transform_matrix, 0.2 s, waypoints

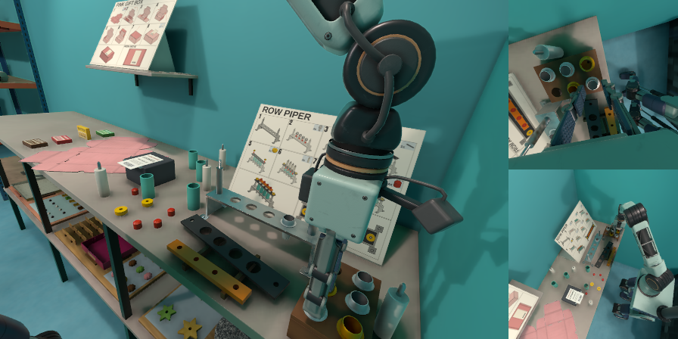R 343 -426 899, 1 0 -100, -100 1 -1, 39. Base. Camera 89 -453 1165, 79 48 -39, 54 -83 8
matrix: -0.012 -1.000 0.007 0.343 -1.000 0.012 -0.003 -0.426 0.003 -0.007 -1.000 0.899; gripper: 0.039
base: 0.000 0.000 0.000

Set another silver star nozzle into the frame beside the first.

matrix: -0.011 -1.000 0.007 0.344 -1.000 0.010 -0.003 -0.427 0.003 -0.008 -1.000 0.885
